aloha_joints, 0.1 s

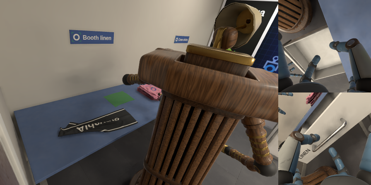R joints 105 39 -131 81 136 -54 57, 483 -189 720, 39 91 -17, -7 -16 -98, 45, tips 0 -32 179, 146 0 157, 0 32 179, -146 0 158. L joints 65 65 -103 133 62 -98 -22, 470 219 939, 0 0 -100, 1 100 0, 46, tips 0 33 179, 146 0 157, 0 -33 178, -146 0 157. Torso joints 406. Base. Camera -805 69 1703, 83 30 -47, 40 -90 14
[1.143, 1.130, -1.804, 2.323, 1.091, -1.712, -0.382, 0.24, 0.000, 0.033, 0.179, 0.146, 0.000, 0.157, 0.000, -0.033, 0.178, -0.146, 0.000, 0.157, 1.829, 0.680, -2.287, 1.411, 2.376, -0.936, 1.001, 0.23, 0.000, -0.032, 0.179, 0.146, 0.000, 0.157, 0.000, 0.032, 0.179, -0.146, 0.000, 0.158, 0.406, 0.000, 0.000, 0.000]

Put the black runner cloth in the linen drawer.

[1.142, 1.130, -1.804, 2.322, 1.091, -1.712, -0.382, 0.24, 0.000, 0.034, 0.179, 0.146, 0.000, 0.158, 0.000, -0.034, 0.179, -0.146, 0.000, 0.158, 1.852, 0.704, -2.304, 1.450, 2.377, -0.933, 1.014, 0.23, 0.000, -0.032, 0.179, 0.146, 0.000, 0.157, 0.000, 0.032, 0.179, -0.146, 0.000, 0.158, 0.406, 0.000, 0.000, 0.000]
